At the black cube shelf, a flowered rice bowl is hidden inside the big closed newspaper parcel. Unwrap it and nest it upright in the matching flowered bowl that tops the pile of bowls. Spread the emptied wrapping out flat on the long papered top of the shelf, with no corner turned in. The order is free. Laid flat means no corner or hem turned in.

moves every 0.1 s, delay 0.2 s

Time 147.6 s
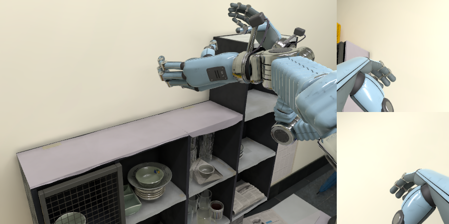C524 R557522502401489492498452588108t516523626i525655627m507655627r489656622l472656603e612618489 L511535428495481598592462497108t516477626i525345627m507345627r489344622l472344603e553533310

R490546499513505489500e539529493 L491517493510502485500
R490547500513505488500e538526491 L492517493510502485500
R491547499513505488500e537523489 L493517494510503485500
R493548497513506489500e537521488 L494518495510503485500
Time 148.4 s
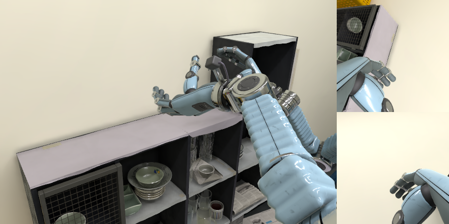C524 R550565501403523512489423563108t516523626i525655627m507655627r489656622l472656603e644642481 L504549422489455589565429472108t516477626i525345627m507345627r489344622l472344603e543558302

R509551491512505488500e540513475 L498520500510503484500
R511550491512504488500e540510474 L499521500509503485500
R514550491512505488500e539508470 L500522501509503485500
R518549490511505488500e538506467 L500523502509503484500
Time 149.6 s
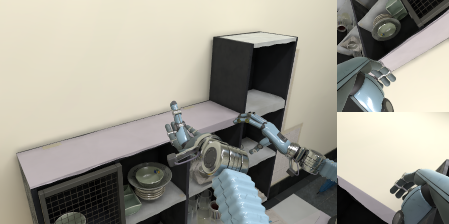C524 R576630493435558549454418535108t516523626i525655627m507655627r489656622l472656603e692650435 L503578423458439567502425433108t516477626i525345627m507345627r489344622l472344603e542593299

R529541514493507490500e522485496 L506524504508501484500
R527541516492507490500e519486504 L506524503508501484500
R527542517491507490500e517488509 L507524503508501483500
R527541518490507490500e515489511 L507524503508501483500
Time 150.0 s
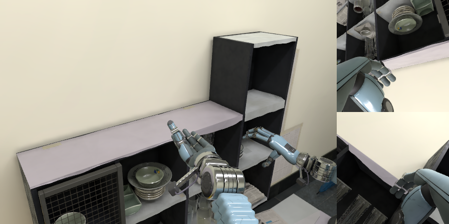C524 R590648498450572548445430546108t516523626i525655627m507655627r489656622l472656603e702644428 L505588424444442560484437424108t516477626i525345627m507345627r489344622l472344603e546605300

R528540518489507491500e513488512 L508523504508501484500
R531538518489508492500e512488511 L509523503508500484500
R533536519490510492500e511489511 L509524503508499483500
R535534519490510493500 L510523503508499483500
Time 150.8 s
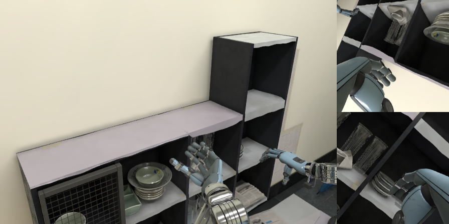C524 R619682514480593530449464578108t516523626i525655627m507655627r489656622l472656603e713635436 L511610427420464548460474412108t516477626i525345627m507345627r489344622l472344603e560628305

R526522514493508496500e504494512 L512519503508498484500
R516513508495505497500e502495510 L512519502508498484500e523517507
R507505503e501498504 L512520502508498483500e522512505
R501500500 L510517502507499485500e520510505
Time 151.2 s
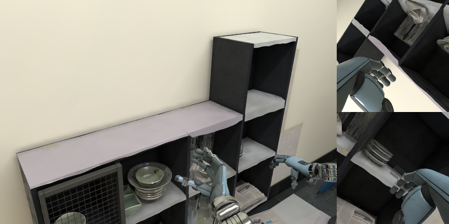C524 R633694521490598519458478588108t516523626i525655627m507655627r489656622l472656603e715631442 L516620427411480542458496409108t516477626i525345627m507345627r489344622l472344603e571638308

L508514501506499489500e516507504
L505509501504499493500e509504501
Le503502500
hold
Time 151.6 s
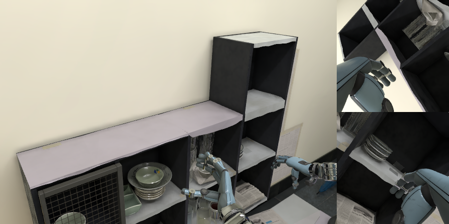C524 R634695521491598519458480588108t516523626i525655627m507655627r489656622l472656603e715630443 L520628428408494538461513409108t516477626i525345627m507345627r489344622l472344603e580643310

hold
L500500500
R500504500e497509492 L500504500e507508505
R500511500e493519484 L500511500e514520510
R501517500e491526482 L500518500499500499500e517528512
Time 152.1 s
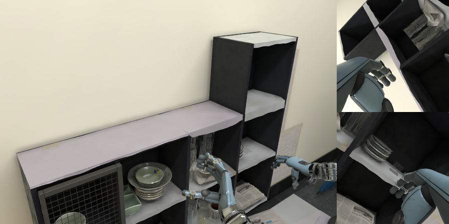C524 R634694521491598519458479588108t516523626i525655627m507655627r489656622l472656603e715631443 L520628428408495538462514409108t516477626i525345627m507345627r489344622l472344603e580643310

R501522500e490529482 L499523500e514528511
R500527499e487531482 L499527500e512526508
R500524499e489527487 L500525500e510524506
R500520500e492523491 L500521499e508523506
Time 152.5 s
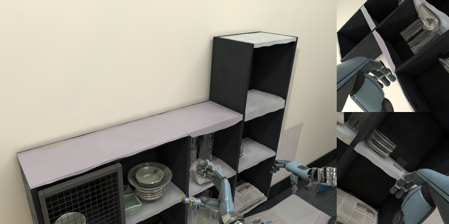C524 R634702521491598518458480588108t516523626i525655627m507655627r489656622l472656603e712641436 L520636428408496538462513409108t516477626i525345627m507345627r489344622l472344603e586653314

R500519500e493522493 L500520499e506522505
R500520500e493522493 L500520500e505522505
R500522500500500499500e492523493 L500521500e505521504
R500521500e492522493 L500521500e505521504
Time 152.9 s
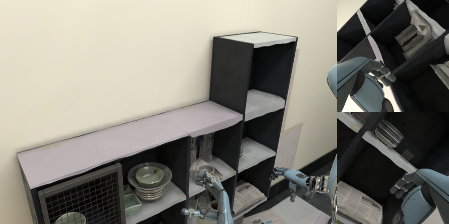C524 R634712521491598518458480588108t516523626i525655627m507655627r489656622l472656603e708652431 L520646428408496538462513409108t516477626i525345627m507345627r489344622l472344603e590664317

R499519500e494520494 L500519500e504521504
R500519500e494520494 L500519500e503520503
R500520500e493520493 L500520500e504520503
R500519500500500501500e492520493 L500519500e504520503
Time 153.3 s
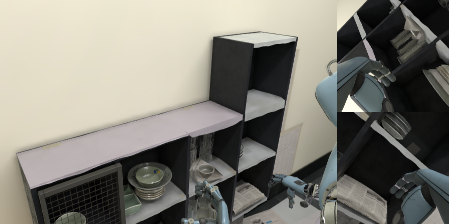C524 R634721520492598518458480588108t516523626i525655627m507655627r489656622l472656603e705661428 L520656428408496538462513409108t516477626i525345627m507345627r489344622l472344603e592673319

R500517500e493520493 L500517500e503519503
R500513500e495518494 L500512499e502519502
R499506501e495512495 L500505499501500501500e501513502
Re496506496
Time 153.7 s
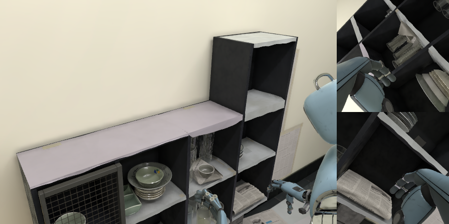C524 R634730521491598518458480588108t516523626i525655627m507655627r489656622l472656603e702670425 L520664428408496538462513409108t516477626i525345627m507345627r489344622l472344603e594682320

hold
hold
hold
hold
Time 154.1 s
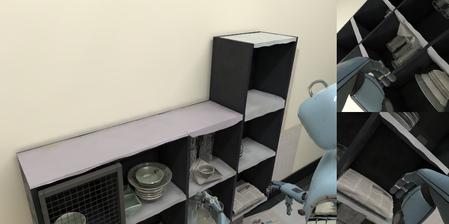C524 R634731521491598518458480588108t516523626i525655627m507655627r489656622l472656603e700673424 L520665428408495538461514409108t516477626i525345627m507345627r489344622l472344603e594685320

hold
Lr500510503l500502502
Lr499542502l502525514
Li501500500r500575481l506568510
Lr501574454l508586476
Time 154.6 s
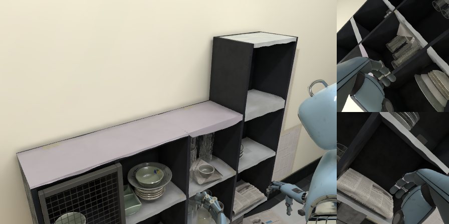C524 R634731521491598518458480588108t516523626i525655627m507655627r489656622l472656603e700673424 L520665428408495538462514409108t516477626i525345627m507345627r489352625l472347605e594685320

Lr503543451l505560446
Lr501515471l502522458
Lr501503491l500501480
Lt500501499r500501497l501500494
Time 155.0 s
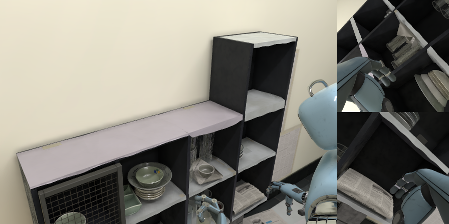C524 R634731521491598518458480588108t516523626i525655627m507655627r489656622l472656603e700673424 L520665428408495538462514409108t516478627i526345627m507345627r490435577l479439575e594685320

Ri500501500 Lt500500499l501501495
Rt500496499i500505497m500503498r500501499 Lr500500499l501500498
Rt500493498i500510494m500508496r500505497l500502498 Lt500501500l501500498
Rt500489495i500512492m500512493r500510494l500506494 Ll501500499
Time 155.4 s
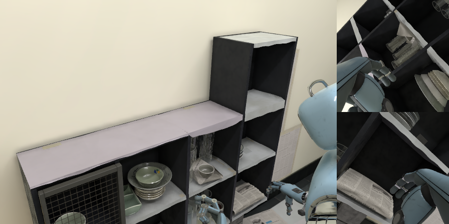C524 R634731521491598518458480588108t516523626i525656627m507655627r489656622l472656603e700673424 L520665428408495538462514409108t516476626i526345627m507345627r490437572l479439564e594685320

Rt500490494i500509494m500511493r500513492l500509490
Rm500507495l500509491
Rt500497497
Ri500501499l499504495
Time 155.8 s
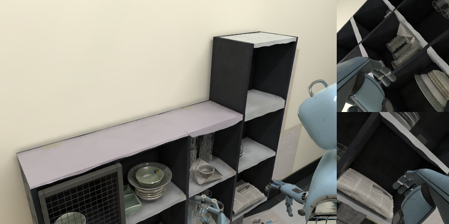C524 R634731521491598518458480588108t516511621i525669619m507668619r489668615l473662597e700673424 L520665428408495538462514409108t516477626i526345627m507345627r490437572l479439563e594685320

hold
R494502507501501499500e496505507
R484505519502501495500e487515520
R473508530502500492500e477524532
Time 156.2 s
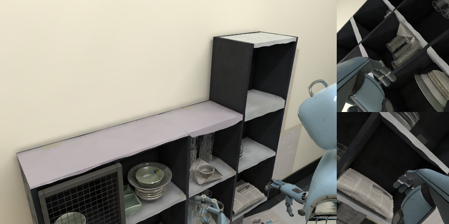C524 R634732521492598518458480589108t516509619i525670618m507670618r488670613l472667591e700673424 L520665428408495538461514409108t516477626i526345627m507345627r490437572l479439563e594685320

R467510537502500490500e469527540 L500500500
R465511540502501489500e464526543
R466511540502501489500
R468512538501501490500
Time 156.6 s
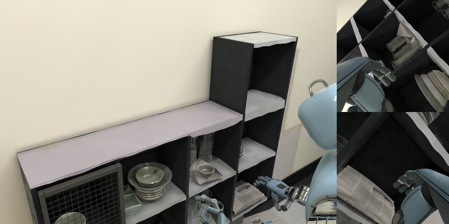C524 R622736535504598521456483588108t516509619i525670618m507670618r488670613l472667591e691682437 L520665428408495538462514409108t516477626i526345627m507345627r490437572l479439563e594685320

R471513535499501492500
R475515532497501494500
R478516530495502496500
R481516527495502497500
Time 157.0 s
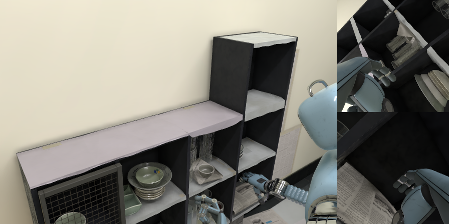C524 R610741552518596520456489589108t516509619i525670618m507670618r488670613l472667591e675690455 L520665428408495538462514409108t516477626i526345627m507345627r490437572l479439563e594685320

R484515523495501497500
R489510516496501498500
R495504507
hold
